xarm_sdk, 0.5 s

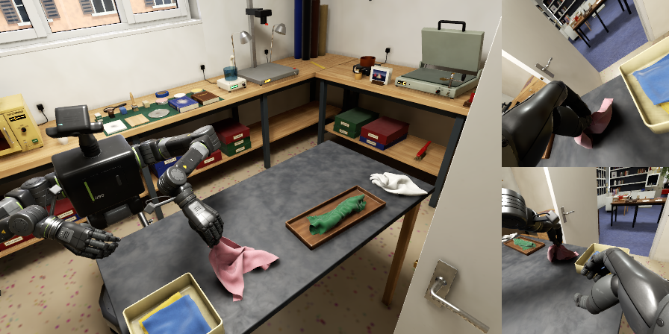R 503 -62 188, 0 72 -69, 97 17 17, 36, tips 15 21 124, 21 72 126, 4 72 126, -13 73 122, -27 75 109. L 676 173 146, 18 9 -98, -96 -19 -20, 0, tips 13 -42 123, 17 -55 125, 3 -53 124, -12 -50 121, -28 -51 109. Base. Camera 1297 -55 823, -71 46 -54, 58 81 -8
right.set_servo_cartesian([503.4, -62.1, 188.1, 165.9, -44.4, 109.9])
right.set_gripper_position(319)
right.move_thumb(14.7, 21.3, 124.2)
right.move_index(20.9, 72.3, 125.5)
right.move_middle(3.8, 72.5, 125.8)
right.move_ring(-12.6, 72.7, 121.5)
right.move_little(-27.3, 74.7, 109.3)
left.set_servo_cartesian([675.8, 172.8, 145.7, -168.5, 3.1, -78.0])
left.set_gripper_position(0)
left.move_thumb(12.9, -42.5, 122.9)
left.move_index(17.0, -54.8, 125.0)
left.move_middle(3.4, -53.0, 124.2)
left.move_ring(-12.5, -49.5, 121.1)
left.move_little(-28.0, -51.2, 108.7)
base.move(0.0, 0.0, 0.0)

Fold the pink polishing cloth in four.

right.set_servo_cartesian([503.2, -62.1, 187.3, 165.9, -44.4, 109.9])
right.set_gripper_position(321)
right.move_thumb(14.8, 21.1, 124.2)
right.move_middle(3.8, 72.5, 125.7)
right.move_ring(-12.6, 72.8, 121.5)
right.move_little(-27.3, 74.8, 109.3)
left.set_servo_cartesian([639.1, 164.6, 236.5, -157.7, 2.1, -81.2])
left.move_thumb(19.5, -71.6, 106.7)
left.move_index(19.9, -36.5, 117.1)
left.move_middle(4.3, -46.2, 120.7)
left.move_ring(-12.5, -50.1, 121.1)
left.move_little(-28.0, -51.2, 108.8)
base.move(0.1, 0.2, 0.0)
